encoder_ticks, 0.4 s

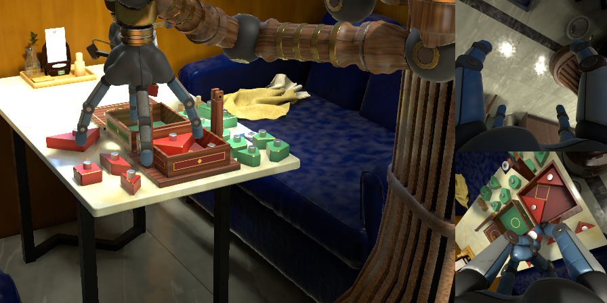R joints 62 106 -101 105 102 -101 12, 571 -458 280, -32 -28 -91, 82 41 -41, 0, tips 0 14 157, 22 1 180, 0 -25 113, -15 1 176. L joints -52 81 66 106 -88 -116 38, 652 184 358, 0 0 -100, 0 -100 0, 195, tips 0 110 179, 110 0 179, 0 -110 179, -110 0 179. Torso joints 240. Base. Camera 773 1525 895, -20 -90 -39, -98 20 2
2751,3249,903,3240,3205,899,2187,0,0,14,157,22,1,180,0,-25,113,-15,1,176,1462,2973,2797,3257,1049,734,2476,195,0,110,179,110,0,179,0,-110,179,-110,0,179,240,0,0,2048

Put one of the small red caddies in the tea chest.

2875,3213,811,3390,3111,989,2218,0,0,14,156,13,1,176,0,-26,114,-7,1,172,1462,2972,2797,3257,1050,734,2476,195,0,110,179,110,0,179,0,-110,179,-110,0,179,240,0,0,2048
